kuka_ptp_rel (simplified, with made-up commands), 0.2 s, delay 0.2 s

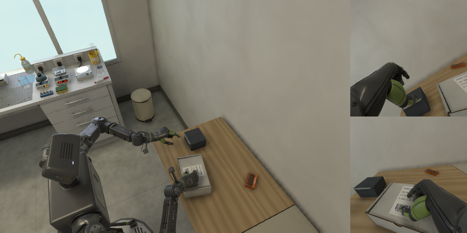R joints 43 26 -58 101 12 -52 98, 565 8 952, 28 67 -68, 96 -27 12, 17, tips 19 26 124, 15 71 125, 7 44 74, -10 40 66, -21 39 59. L joints 44 58 -56 123 -8 -47 80, 556 191 1054, 69 -18 -70, -70 6 -71, 32, tips 14 -14 125, 15 -79 126, 7 -44 75, -10 -40 66, -21 -39 59. Torso joints 461. Base. Camera 266 -599 2106, 25 66 -71, 91 -41 -5

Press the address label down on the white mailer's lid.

R: PTP_REL {A1 1.70, A2 0.29, A3 0.97, A4 2.35, A5 2.20, A6 -3.09, A7 -0.82}
R: GRIP(38.9)
R: SET_thumb({thumb_x -1.1, thumb_y -3.1, thumb_z -1.0})
L: PTP_REL {A1 -0.09, A2 0.14, A3 0.05, A4 0.31, A5 -0.10, A6 -0.16, A7 0.07}
L: GRIP(32.5)
